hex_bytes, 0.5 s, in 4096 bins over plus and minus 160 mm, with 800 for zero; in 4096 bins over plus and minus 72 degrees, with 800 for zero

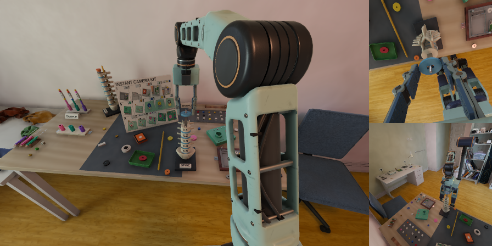R 6 351 521, 0 100 -8, 100 0 -1, 47. Base. Camera 702, 0 63 78, 100 0 0

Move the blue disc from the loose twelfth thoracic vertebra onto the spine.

80C7FEA7F80286E800B46800800800
